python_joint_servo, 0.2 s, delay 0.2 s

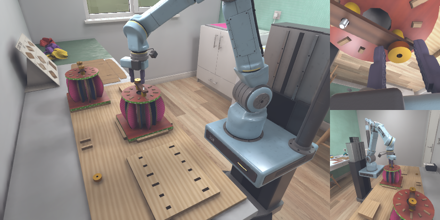R joints 12 18 -27 108 -9 66 -104, 425 -244 213, 0 0 -100, 69 -73 0, 35. Torso joints 446. Base. Camera 677 475 540, -38 -76 -53, -89 45 0
arm.servo_j([0.213, 0.309, -0.464, 1.887, -0.156, 1.154, -1.815])
arm.gripper.move(0.035)
torso.move(0.446)
base.move(0.000, 0.000, 0.000)

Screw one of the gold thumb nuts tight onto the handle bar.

arm.servo_j([0.334, 0.307, -0.350, 1.879, -0.185, 1.148, -2.533])
arm.gripper.move(0.032)
